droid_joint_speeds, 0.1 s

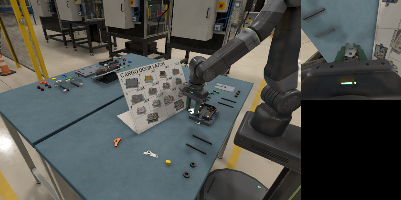R joints -44 27 105 0 48 -33, 381 218 91, 0 0 -100, 97 -23 0, 37. Torso joints 487. Base. Camera 141 887 553, 51 -69 -52, -80 -60 2

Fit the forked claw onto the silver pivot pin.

[0.13, -0.11, 0.19, 0.01, -0.07, -1.70, 0.75, 0.000, 0.000, 0.000, 0.00]
